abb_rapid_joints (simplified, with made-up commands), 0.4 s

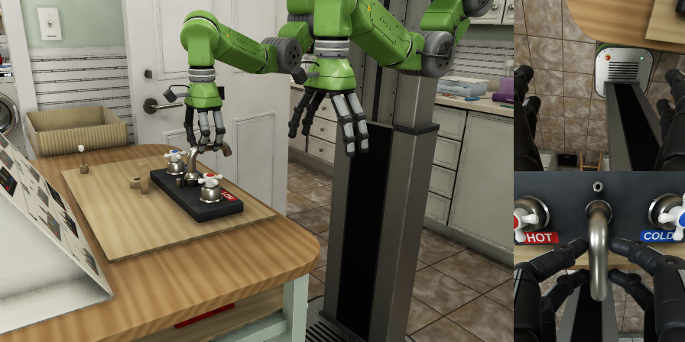R joints -14 -34 81 62 127 139 -124, 424 -109 130, 0 0 -100, -8 -100 0, 20, tips 19 -18 145, 18 17 145, -18 17 145, -18 -19 146. L joints -1 -62 93 87 71 -161 162, 336 194 199, 0 0 -100, 0 -100 0, 126, tips 18 74 147, 18 -74 147, -18 -74 147, -18 74 147. Torso joints 821. Base. Camera 906 719 406, -58 -75 -34, -79 61 1
T_ROB_R: MoveAbsJ [-14.3,-33.8,80.6,61.6,126.9,139.1,-124.2], v10, fine, tool0;
T_ROB_R: g_MoveTo 19.8;
T_ROB_R: Set_thumb [18.6,-18.4,145.4];
T_ROB_R: Set_index [18.4,17.4,145.3];
T_ROB_R: Set_middle [-18.4,17.0,145.4];
T_ROB_R: Set_ring [-18.4,-19.0,146.1];
T_ROB_L: MoveAbsJ [-1.0,-62.4,93.0,86.6,71.1,-160.7,162.1], v10, fine, tool0;
T_ROB_L: g_MoveTo 126.1;
T_ROB_L: Set_thumb [18.4,74.0,146.6];
T_ROB_L: Set_index [18.4,-74.1,146.5];
T_ROB_L: Set_middle [-18.4,-74.1,146.5];
T_ROB_L: Set_ring [-18.4,74.1,146.5];
Set_torso [821.0];
Set_base [0.0,0.0,0.0];

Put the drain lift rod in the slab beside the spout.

T_ROB_R: MoveAbsJ [-12.0,-33.9,86.7,58.5,122.6,144.8,-127.1], v100, fine, tool0;
T_ROB_R: g_MoveTo 25.5;
T_ROB_R: Set_thumb [18.6,-21.4,145.6];
T_ROB_R: Set_index [18.4,21.4,145.8];
T_ROB_R: Set_middle [-18.4,21.2,145.9];
T_ROB_R: Set_ring [-18.4,-21.2,146.2];
T_ROB_L: MoveAbsJ [-1.0,-62.3,93.0,86.6,71.1,-160.6,162.1], v10, fine, tool0;
Set_base [0.1,0.0,0.0];
